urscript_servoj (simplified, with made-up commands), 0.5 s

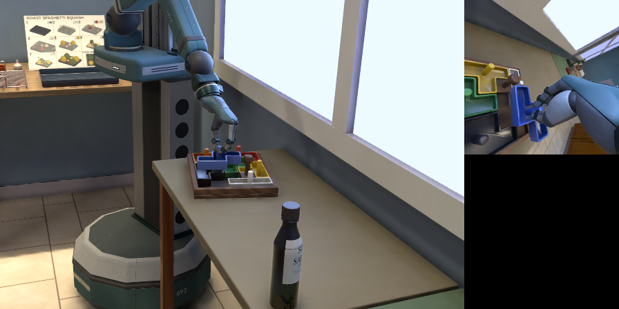R joints -80 55 78 7 -20, 180 696 124, 22 4 -98, -10 99 2, 6, tips 16 36 124, 24 56 125, 6 57 125. Torso joints 633. Base. Camera 1101 1800 647, -62 -70 -35, -76 65 4
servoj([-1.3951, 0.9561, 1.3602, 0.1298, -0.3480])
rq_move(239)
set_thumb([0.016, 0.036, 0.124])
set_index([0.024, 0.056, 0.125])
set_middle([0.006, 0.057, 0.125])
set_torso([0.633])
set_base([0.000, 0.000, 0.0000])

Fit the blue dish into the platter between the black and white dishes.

servoj([-1.3986, 1.0238, 1.3430, 0.0732, -0.3421])
rq_move(255)
set_thumb([0.016, 0.046, 0.121])
set_index([0.023, 0.053, 0.124])
set_middle([0.006, 0.050, 0.121])
set_base([0.000, 0.000, 0.0001])
